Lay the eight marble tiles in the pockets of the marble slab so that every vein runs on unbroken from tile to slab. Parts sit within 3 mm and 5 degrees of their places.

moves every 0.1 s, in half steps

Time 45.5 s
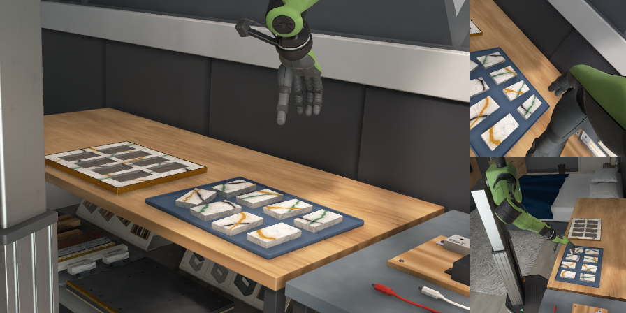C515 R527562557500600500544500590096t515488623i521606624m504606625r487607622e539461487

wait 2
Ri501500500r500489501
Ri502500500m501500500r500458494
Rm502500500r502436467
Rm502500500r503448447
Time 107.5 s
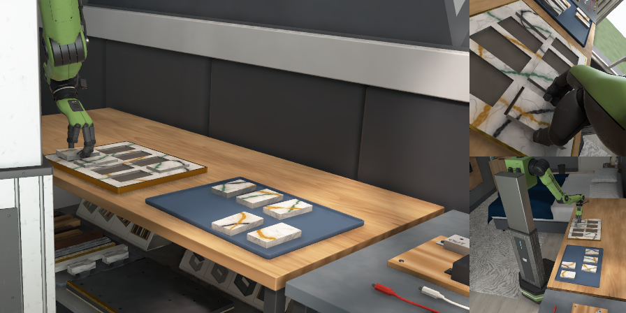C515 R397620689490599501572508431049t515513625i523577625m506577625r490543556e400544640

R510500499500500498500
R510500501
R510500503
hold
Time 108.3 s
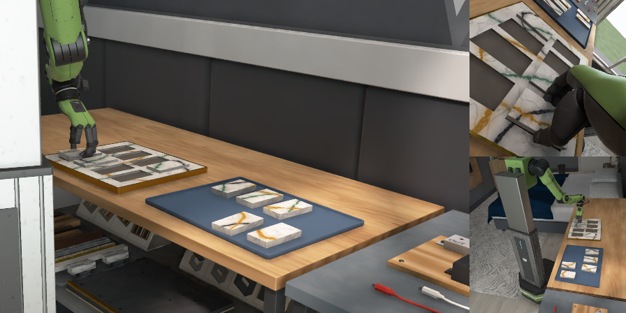C515 R398621689491600502572508431049t514512625i523577625m505577625r490543556e401544640

R504500497
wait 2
Rt501524496i499488498m500488497
R504500499t500501500i500500501m500499500
R502500502t500499500i500502500m500501500
R499498504t500498500i500503500m500503500
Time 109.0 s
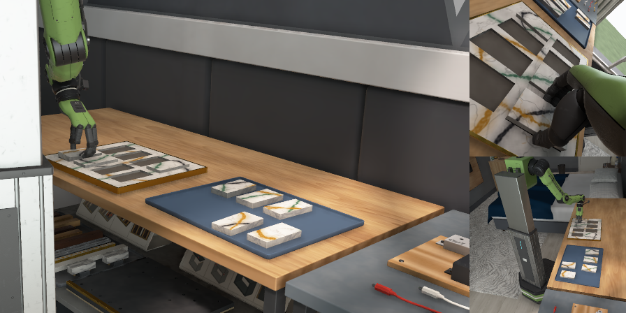C515 R399621689491600501572508431053t514509625i523577626m505578625r490543556e401544640

R497498505t500498500i500504500m500504500
R497498505t500493499i500508500m500508500r500499502
R496498503t501496500r500499505
R496490503t501499500i501503500m501504500r500499506
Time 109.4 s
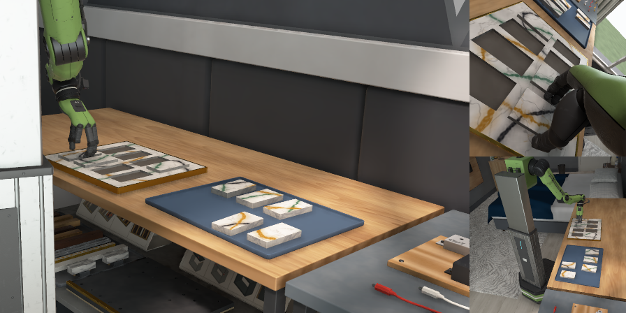C515 R398621690491600501572508431065t514505624i523585626m506585625r490542558e400543641

R498466500t501502500r500499506
R506446501504498497500t500503500r500499505
R528450500514494498500r500499504
R553464502522488497500
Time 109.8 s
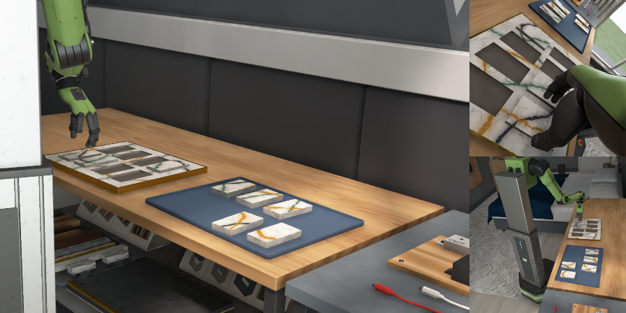C515 R400612691492599506574510433063t515507624i524585626m506586625r490541565e405546636

R584480510518480495500
R608490521509472491500
R618498517502470488500
R618502505496470486500
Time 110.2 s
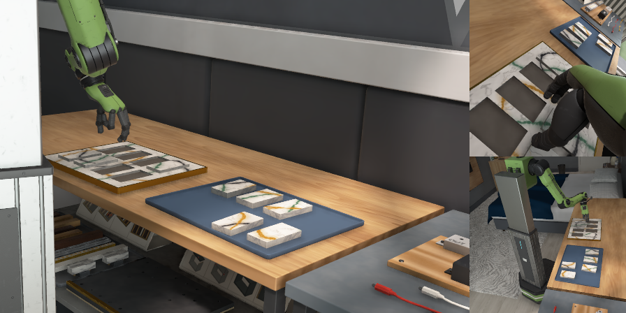C515 R418609694495599513584511447063t515508624i524585626m506586625r490540566e421545631

R618506491492468485500
R619506483490466485500
R616502481488466486500
R607496485486468486500
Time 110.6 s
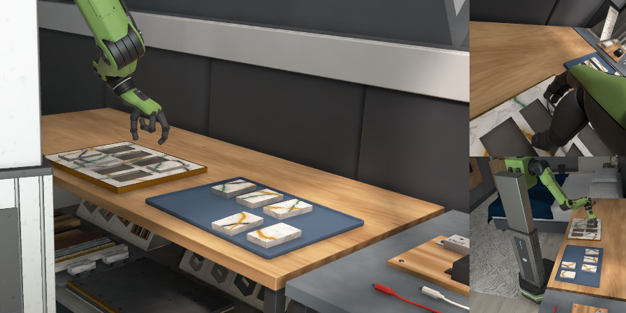C515 R447610691504600505596497471063t515508624i524585626m506586625r490540566e436541627

R581490490488476488500
R554488496493484491500
R526492498497490494500
R508496499
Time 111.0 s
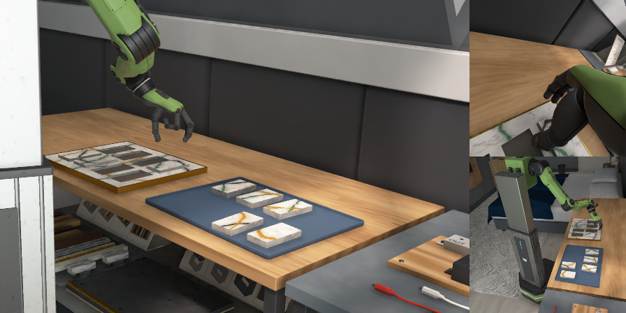C515 R460609690510599500598490486063t515508624i524585626m506586625r490540566e443537625

hold
hold
B500500499
B501500493
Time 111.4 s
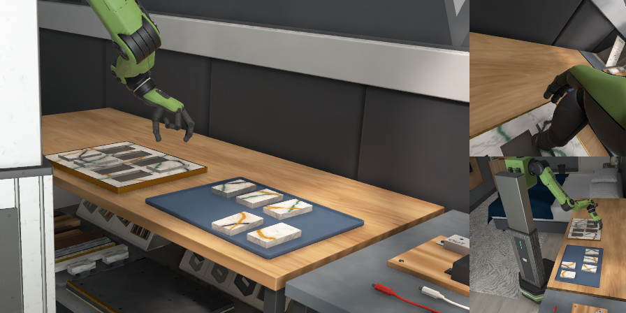C515 R461609690510599500598490486063t515508624i524585626m506586625r490540566e444537625

B502500482
B504500469
R502502498 B505500457
B506500447
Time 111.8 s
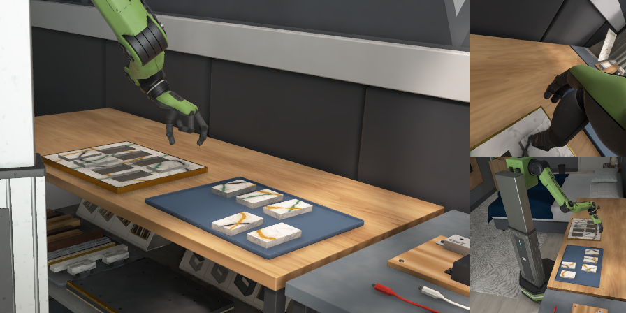C515 R470609683510599499597490477063t515508624i524585626m506586625r490540566e448537620

B507500438
R500500500500502500500 B508499431
B509499427
B509499425
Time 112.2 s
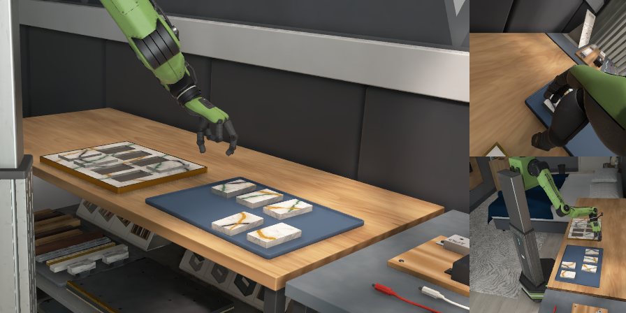C515 R494609660510599496588490455063t515508624i524585626m506586625r490540566e456537606

B509499425
B508499427
B508499431
B507499438
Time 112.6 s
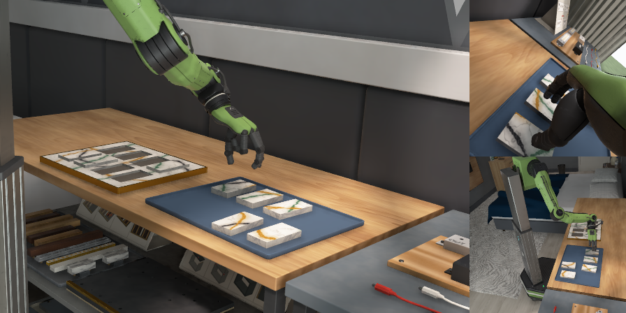C515 R510609634509599494577490437063t515508624i524585626m506586625r490540566e461537589

B506500447
B505500458
B503500469
R499498501 B502500480
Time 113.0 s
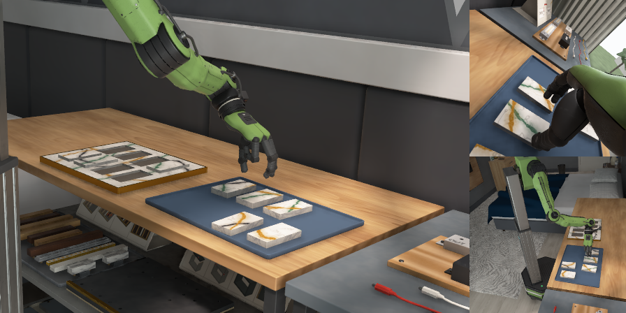C515 R516609619508599493569490428063t515508624i524585626m506586625r490540566e463537579

hold
R499498501500498500500
hold
hold
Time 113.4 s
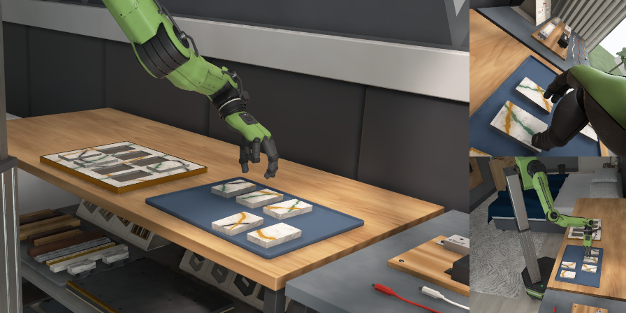C515 R516609619508599494569490428063t515508624i524585626m506586625r490540566e463537578

R504516504503500503500t500499500i500502500m500502500
R507534507504502504500t500498500i500503500m500503500
R507544510504502507500
R507546510504502507500t500498500m500501500
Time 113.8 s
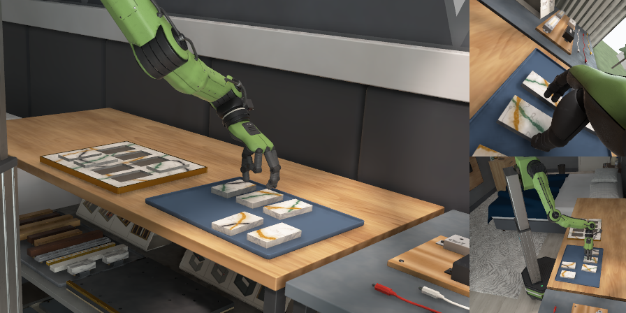C515 R517616620504600496568494427067t515506624i524588626m507588625r490540566e462538582

R506542506506500506500
R501534501504500504500
R500526500503500503500
R500518500503500503500
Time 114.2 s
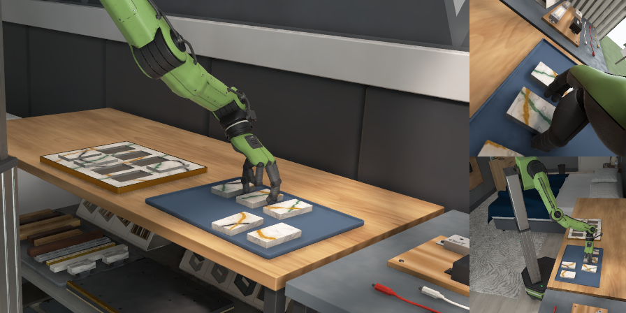C515 R518623621501600499568499427067t515505624i524588626m507588625r490540566e461539588

R500510500
hold
hold
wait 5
Rt500505500i500496500m500495500
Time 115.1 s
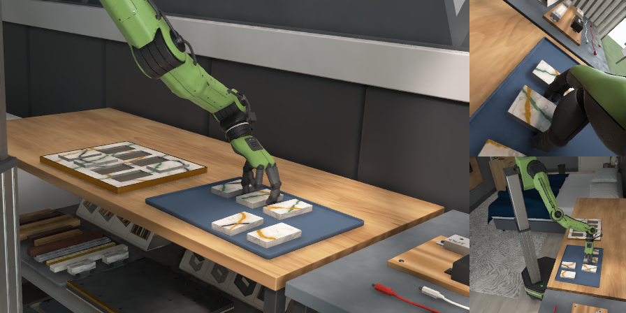C515 R518624621500600499568499427067t515506624i524588626m507588625r490540566e460539588

hold
Rt500505500m500495500
Rt500505500i500496500m500495500
Rt500504500i500496500m500495500
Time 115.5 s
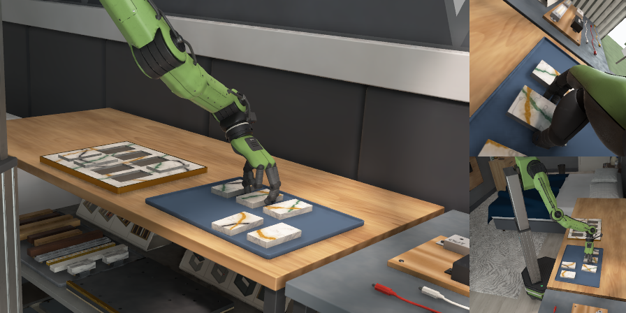C515 R518624621500600499568499427056t515512624i524583626m506582625r490540566e460539588

Rt500504500i500495500m500498500
Rt500499500i500495500m500501500
Rt501515498i499493499m500492498r500500499
Rt502532493i498485498m499484496r500500497
Rt504545486i498479496m499478494
R500484500500500497500t504543486r500500497
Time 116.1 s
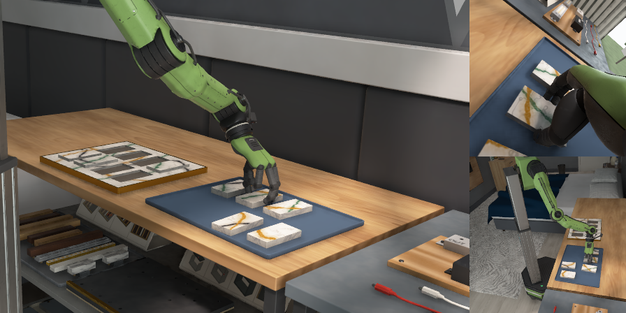C515 R518624621500600499568499427050t515515624i523580626m506580625r490541563e460539588

R500456500496500493500t504544485i498476495m500477493r500500497
R507432496493490490500
R518420487491474489500r500500497
R525440480493458490500
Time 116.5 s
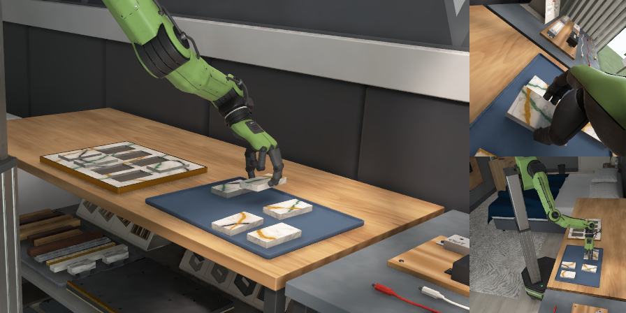C515 R520611619507600495574492434049t515515624i524579626m507580625r490541560e464537578

R529482478497448497500r500501497
R528508480499442501500
R524510484499440501500
R517504491499440501500r500501498
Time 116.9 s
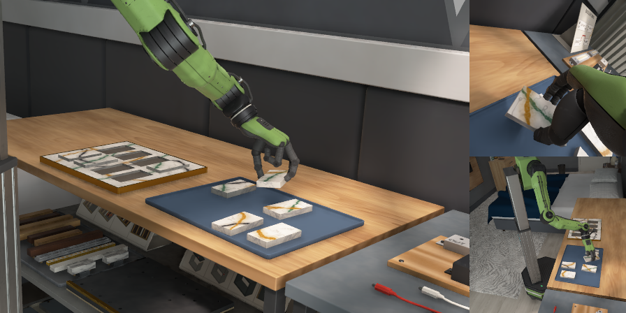C515 R526610615510599497595489470049t515515624i524579626m507580625r490541557e468530564

R511500494499440501500
R501496496499440501500
R491498495497440503500
R481498493497440503500
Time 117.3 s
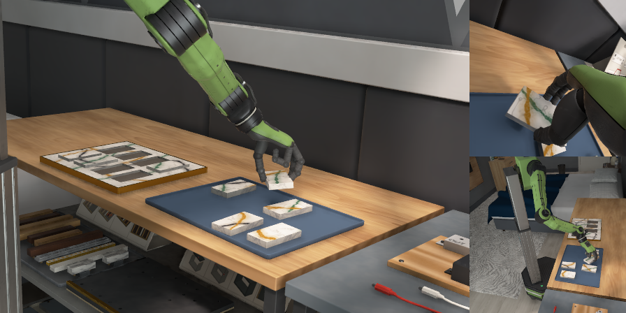C515 R527610614510600499598490516049t515515624i524579626m507580625r490542556e471522555

R474498489496442504500
R464498485497442506500
R454498481497442509500
R446498476496440510500
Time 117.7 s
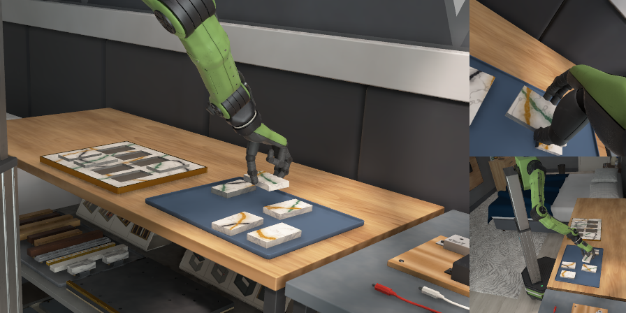C515 R520610611506600500582495557049t515515624i524579626m507580625r490542556e475513547

R437500473497440511500
R431500467499442513500
R426496462500442514500
R420492454502442516500
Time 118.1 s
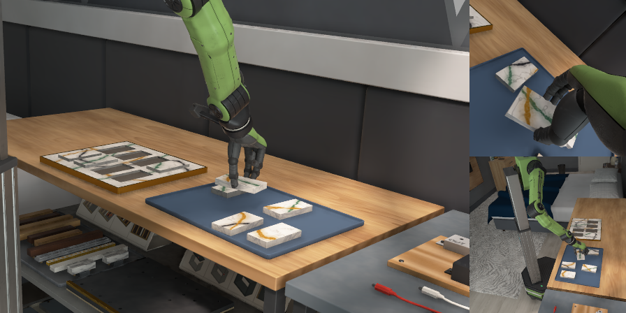C515 R505610605497600500549502587049t515515624i524579626m507580625r490542556e478504542

R413490444503444517500
R412484438505446518500
R418478441506452520500
R435478455506462517500
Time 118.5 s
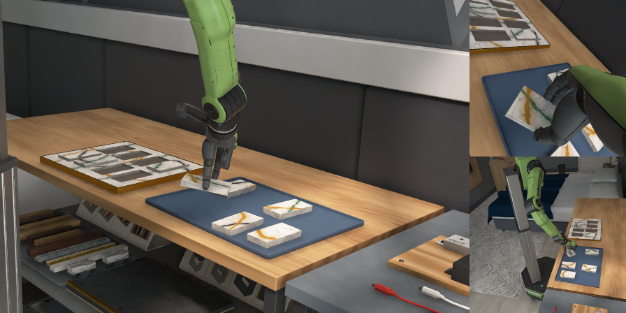C515 R486607592485599499511502599049t515515624i524579626m507580625r490542556e479495539

R457482473505474513500
R476488485503486508500
hold
R499496499499498501500
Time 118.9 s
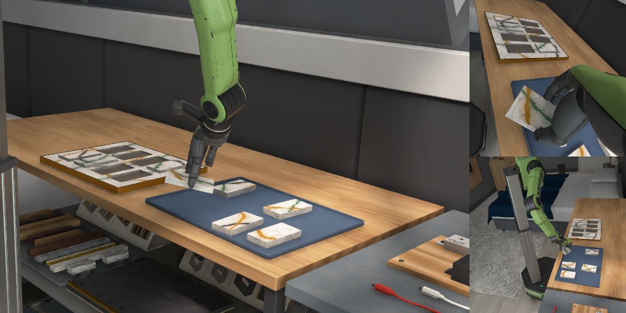C515 R479605588479598500497500600049t515515624i524579626m507580625r490542556e480493538

Rt506544485i498477495m498477493r500501500
hold
B500500503
B499500510
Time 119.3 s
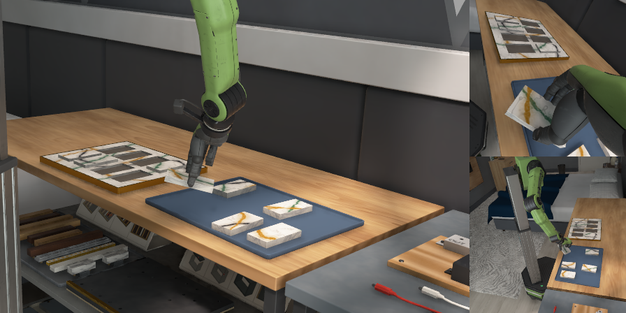C515 R479605588478598499497500600049t516515624i523580625m505579625r490543556e480492539

B498500522
B497500534
Rt503544485 B496500545
R498500504 B494500554
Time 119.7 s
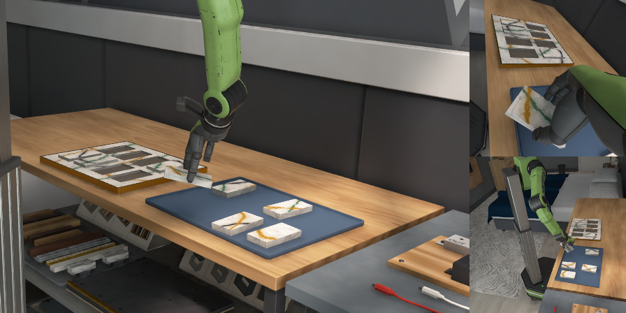C515 R478605597479598497488500599049t516515624i523580625m505579625r490543556e483492549

B493500562
B493500568
B493500573
Rt502544485 B493499577
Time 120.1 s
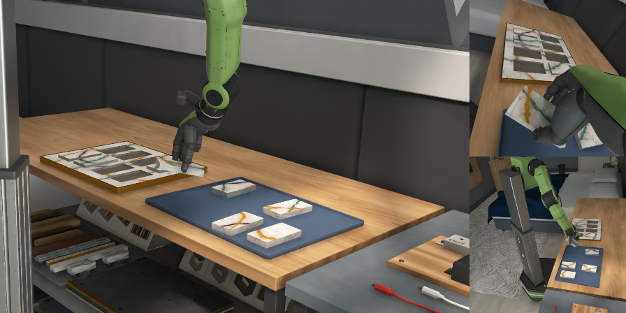C515 R471605616480598493468500595049t516515624i523580625m505579625r490543556e486492569

B492499579
B492499578
B492499575
B493499572
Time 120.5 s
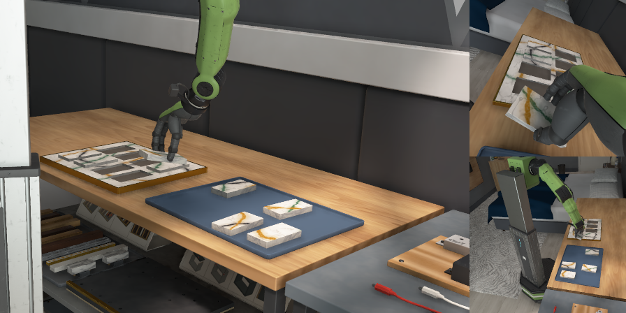C515 R459605636482598488447501585049t515515624i523579625m505579625r490543556e484492594

B493499567
B494500560
B495500551
B496500541
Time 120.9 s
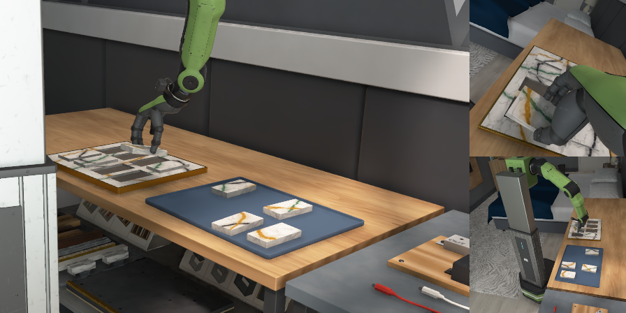C515 R446605649485598485432501573049t515515624i523579625m505579625r490543556e479492612

B497500531
B498500520
R502500500 B499500509
R502500498
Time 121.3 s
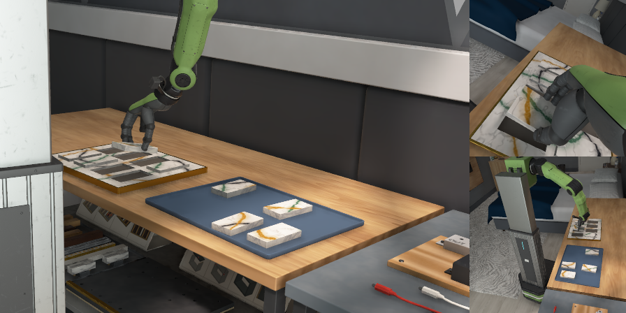C515 R441605653486598484427501569049t515515624i523579625m505579625r490543556e476492619

hold
hold
hold
R494512498508500496500t502544485i499477495
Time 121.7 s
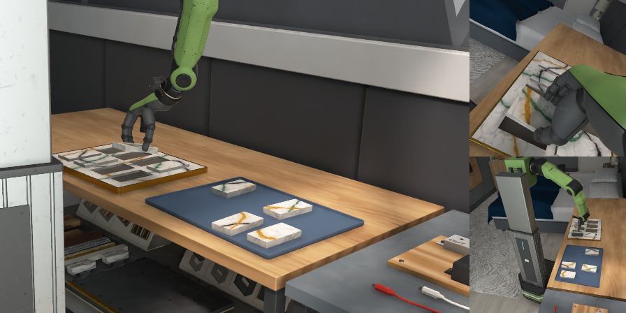C515 R441605653485598484427500569049t515515624i523579625m505579625r490543556e476492618

R490526494518502490500
R488534492522502488500
R486534492522500488500
R488534494518500488500
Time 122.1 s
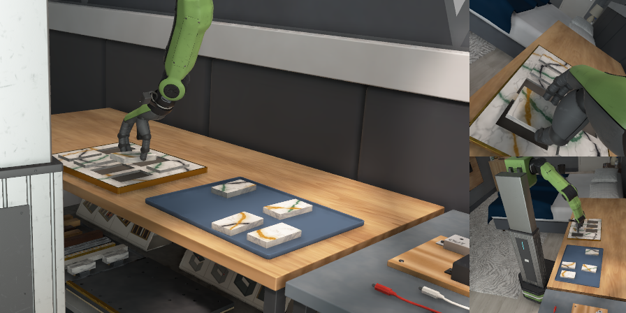C515 R439611652494600498428496569049t513515624i524579625m506580625r490543556e475500608

R490530496514500490500
R494526496512500494500
R496520498508500498500
R498510498504500500500
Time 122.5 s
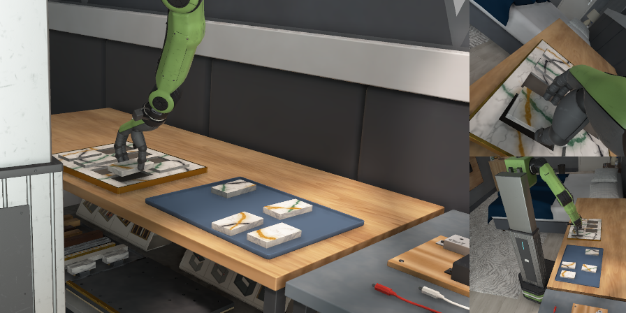C515 R438617651499600507428494569049t513515624i524579625m506580625r490543556e471507600

Rt505544485m500477493
hold
R500500500
hold
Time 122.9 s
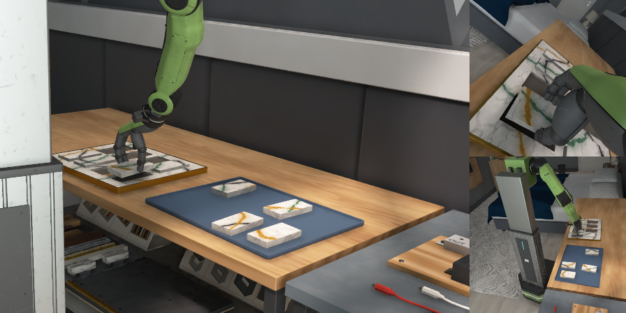C515 R438618651499600508428493569049t513515624i524579625m507580625r490543556e471508600

R500506500500504500500
R500514500500506500500
R500514498502506500500t506544485
R498510498502502500500
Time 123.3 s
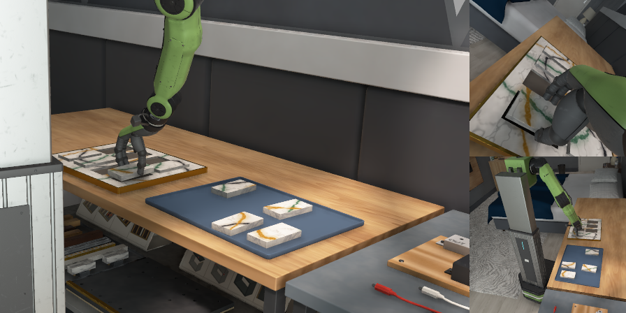C515 R438620651499600509430493571049t513515624i524579625m507580625r490543556e469511598

R500506498
R502504496
R502502494
R502500492
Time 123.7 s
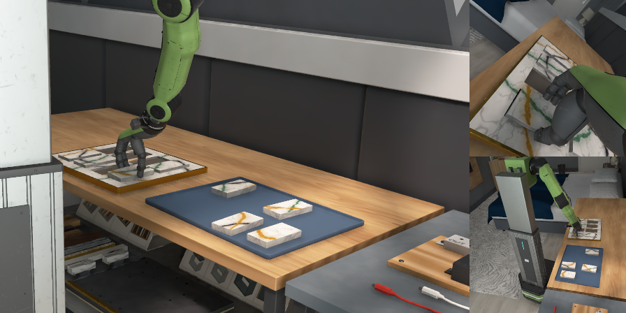C515 R438621650499600510430492571049t514515624i524579625m507579625r490543556e469512597

R500500490
R498500488498500500500
R498500488t507544485i497477495
hold
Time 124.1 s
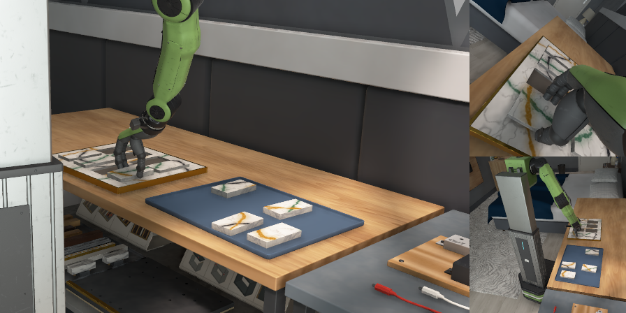C515 R438621650499600509430492571049t513515624i524579625m506580625r490543556e469511596

R500500492500500500500
R502502492
hold
hold
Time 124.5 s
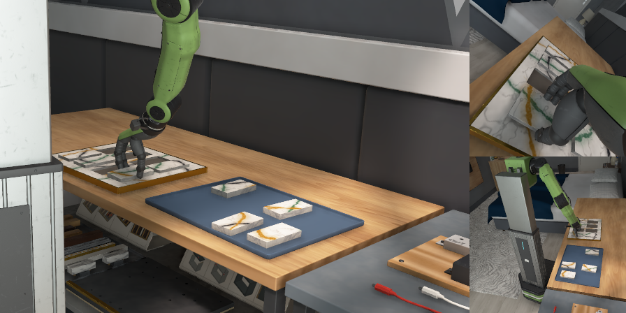C515 R438621650499600510430492571049t513515624i523580625m506580625r490543556e468512596

R500498498500500500500
hold
hold
hold
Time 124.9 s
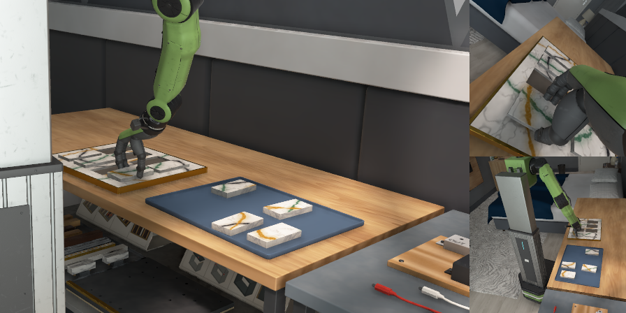C515 R438621650498599510430492571049t513515624i523579625m506580625r490543556e469512596

R500498498500500500500
hold
Rt508544484
hold
Rt508543486m499478494
R500500496t503521496i499489499m500489498
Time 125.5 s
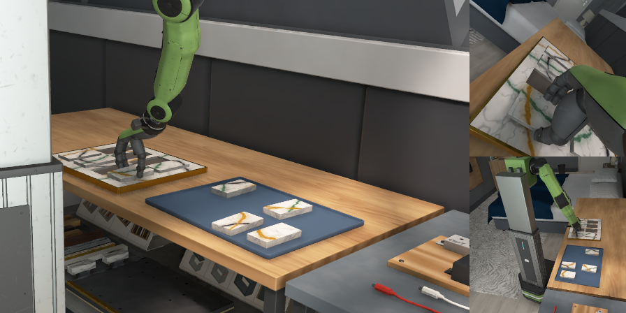C515 R438621650498599510430492571049t514515624i523579625m506580625r490543556e469511596

R502500492498502500500t499500500i500501500m500500501
R504500490t500498500i500502500m500501500
Rt500497500i500502500m500502500
R500498498t501496500i500502500m500502499
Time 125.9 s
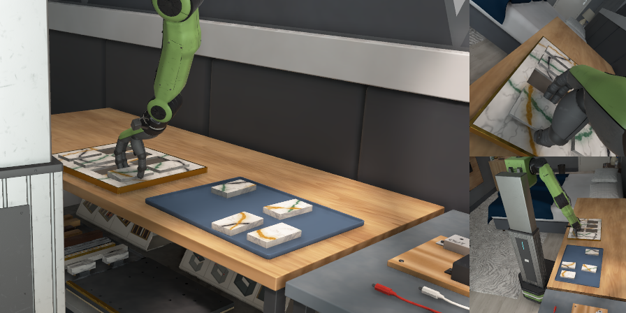C515 R438621649498600509430492571056t514513624i523584626m506584626r490543556e469511596

R496498502t501490500i500506500m500506499r500499503
R496496506t501493500i500506500r500499505
R496496506t501497500i500502500m500502500r500499505
R500480504494498500500i500497500m500497500r500499505
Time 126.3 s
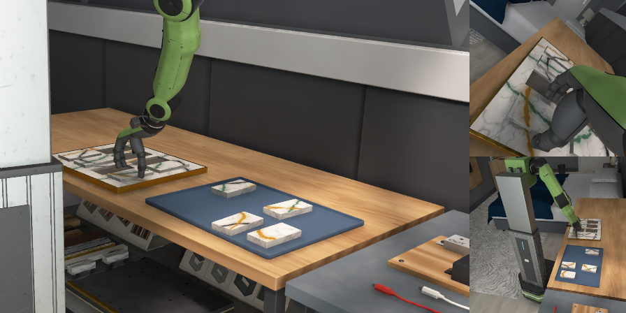C515 R438620650498600509430493571067t515506624i523588626m506589625r490542561e469511597

R502458504484498502500t500502500r500499505
R500450514476506503500t500502500r500499504
R501454526470518499500r500499503
R495468550478534494500
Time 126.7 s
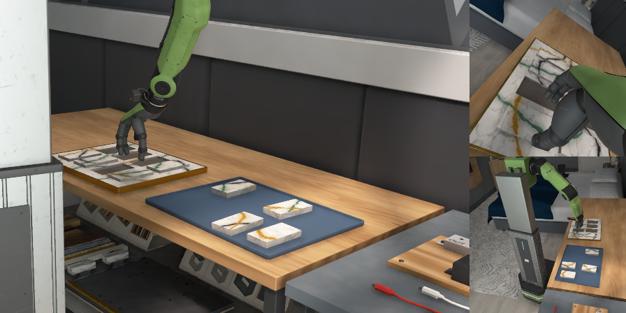C515 R438610653498600491437506577062t515508624i523585626m506586625r490541566e475498609

R486486576492548492500
R486494584502556492500
R496496576504558492500
R507498566504558494500
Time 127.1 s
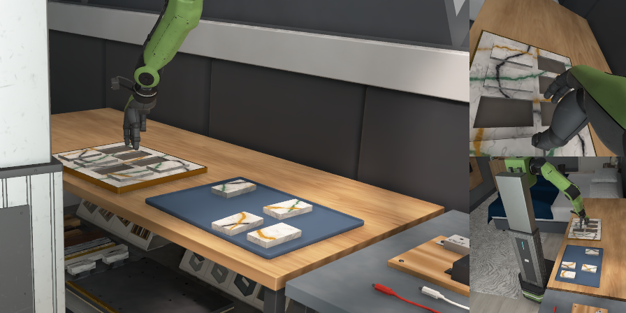C515 R437608670500600490474509596062t515508624i523585626m506586625r490540566e474500616

R513500556506560494500
R517502546506560494500
R519502538506558494500
R521504528506558496500
